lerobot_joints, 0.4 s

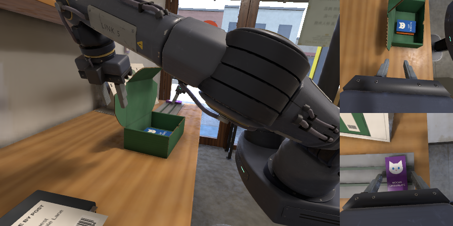R joints 63 48 43 57 -38 58 -30, 528 -620 852, 36 0 -93, 1 -100 0, 82. L joints 33 58 83 58 -53 101 -69, 569 208 1011, -5 -44 -90, -99 11 0, 40. Torso joints 447. Base. Camera 355 634 1125, 15 -95 -28, -98 -18 9
{"right_j1.pos": 63.4, "right_j2.pos": 47.6, "right_j3.pos": 43.1, "right_j4.pos": 56.7, "right_j5.pos": -37.7, "right_j6.pos": 57.6, "right_j7.pos": -30.4, "right_grip.pos": 74, "left_j1.pos": 33.1, "left_j2.pos": 58.2, "left_j3.pos": 82.8, "left_j4.pos": 57.8, "left_j5.pos": -52.6, "left_j6.pos": 100.7, "left_j7.pos": -69.1, "left_grip.pos": 37, "t1.pos": 447.1, "forward.pos": 0.0, "left.pos": 0.0, "turn_left.pos": 0.0}

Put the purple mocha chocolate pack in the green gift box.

{"right_j1.pos": 63.3, "right_j2.pos": 47.6, "right_j3.pos": 43.1, "right_j4.pos": 56.7, "right_j5.pos": -37.7, "right_j6.pos": 57.7, "right_j7.pos": -30.3, "right_grip.pos": 46, "left_j1.pos": 33.1, "left_j2.pos": 58.2, "left_j3.pos": 82.8, "left_j4.pos": 57.8, "left_j5.pos": -52.6, "left_j6.pos": 100.7, "left_j7.pos": -69.2, "left_grip.pos": 37, "t1.pos": 447.1, "forward.pos": 0.0, "left.pos": 0.0, "turn_left.pos": 0.0}
